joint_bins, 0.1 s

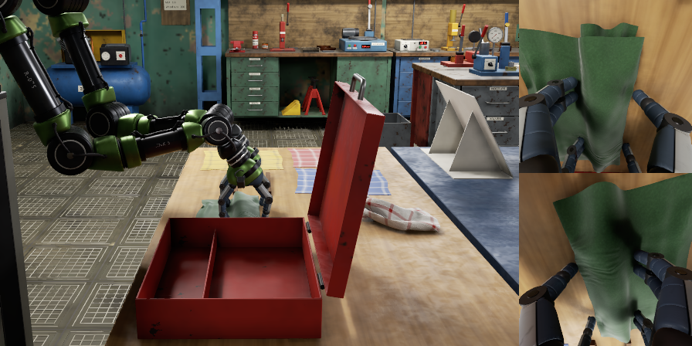R joints -17 15 86 -13 -62 -161, 608 -80 20, 0 0 -100, -100 0 0, 80, tips 0 -49 145, 12 48 147, -12 48 147. L joints -21 15 85 -15 -63 -157, 601 52 21, 0 0 -100, 100 0 0, 79, tips 0 49 145, 12 -48 147, -12 -48 146. Torso joints 681. Base. Camera 671 -1552 545, -2 96 -27, 100 2 0

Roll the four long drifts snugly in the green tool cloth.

128 128 128 128 128 128 141 128 128 128 128 128 128 128 128 128 128 128 128 128 128 128 138 128 128 128 128 128 128 128 128 128 128 128 128 128
